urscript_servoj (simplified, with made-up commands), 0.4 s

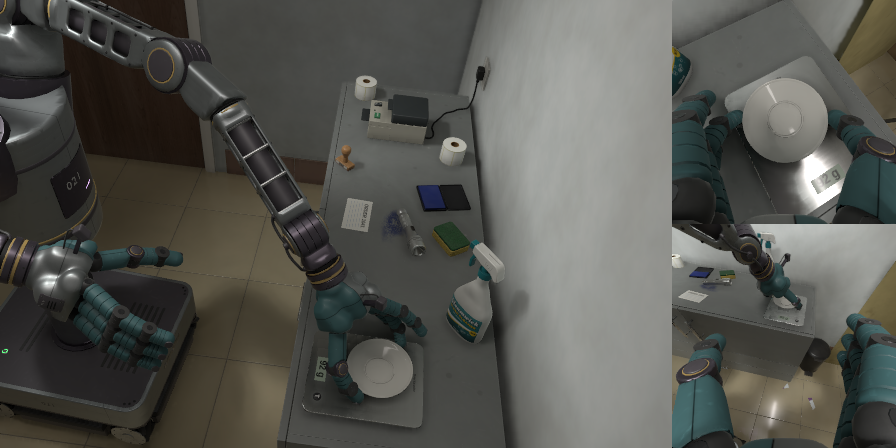R joints 53 28 3 145 125 58 -114, 572 -381 257, 89 19 -42, 26 -96 11, 202, tips 0 -119 232, 37 116 235, 0 116 235, -37 116 235. L joints -19 93 7 39 130 -21 -64, 1007 -298 46, 56 -28 -78, -45 -89 0, 146, tips 0 91 232, 37 -124 232, 0 -83 235, -37 -125 232. Torso joints 237. Camera 950 -973 1157, -7 69 -72, 98 17 7
right: servoj([0.9243, 0.4885, 0.0543, 2.5363, 2.1808, 1.0056, -1.9886])
right: rq_move(0)
right: set_thumb([0.000, -0.119, 0.232])
right: set_index([0.037, 0.116, 0.235])
right: set_middle([0.000, 0.116, 0.235])
right: set_ring([-0.037, 0.116, 0.235])
left: servoj([-0.3237, 1.6239, 0.1224, 0.6835, 2.2687, -0.3652, -1.1162])
left: rq_move(70)
left: set_thumb([0.000, 0.091, 0.232])
left: set_index([0.037, -0.124, 0.232])
left: set_middle([0.000, -0.083, 0.235])
left: set_ring([-0.037, -0.125, 0.232])
set_torso([0.237])

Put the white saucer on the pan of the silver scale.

left: servoj([-0.3253, 1.6239, 0.1203, 0.6831, 2.2676, -0.3661, -1.1145])
left: rq_move(33)
left: set_thumb([0.000, 0.105, 0.233])
left: set_index([0.037, -0.147, 0.220])
left: set_middle([0.000, -0.099, 0.235])
left: set_ring([-0.037, -0.148, 0.219])
